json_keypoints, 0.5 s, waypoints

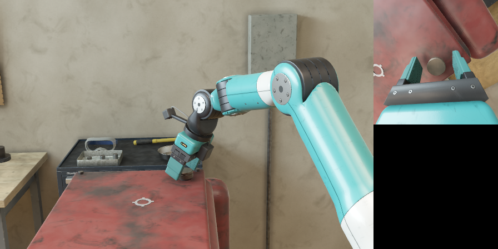R 556 -615 28, 38 -24 -90, -53 -85 0, 68. Camera 524 503 441, 2 -96 -26, -100 -1 -3
{"arm": {"points": [511.2, -586.6, 135.9, 579.7, -577.6, 28.4, 533.1, -652.3, 28.5]}}

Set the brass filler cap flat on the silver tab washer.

{"arm": {"points": [511.3, -586.3, 137.3, 569.6, -593.7, 29.8, 543.5, -635.5, 29.9]}}
